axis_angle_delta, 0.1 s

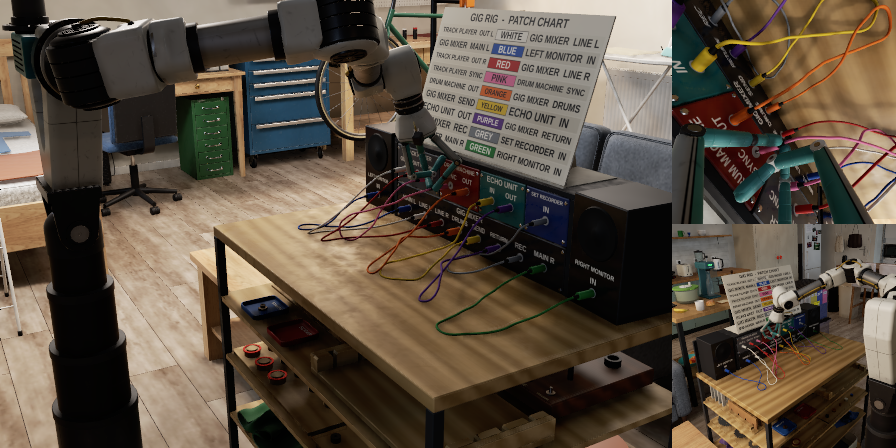R 718 -133 107, 30 0 -95, -48 87 -15, 27, tips 0 -9 173, -38 -22 122, -5 5 173. Base. Camera -212 -1421 569, 45 84 -31, 88 -48 -2

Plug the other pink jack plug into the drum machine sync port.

position: 0.5 -0.1 0.1; rotation: 0.08 -0.98 -0.17 9.1; gripper: 2.5; thumb: 0.0 0.1 0.0; index: 0.0 0.0 -0.1; middle: 0.1 -0.4 -0.1
base: 0.0 0.0 0.0
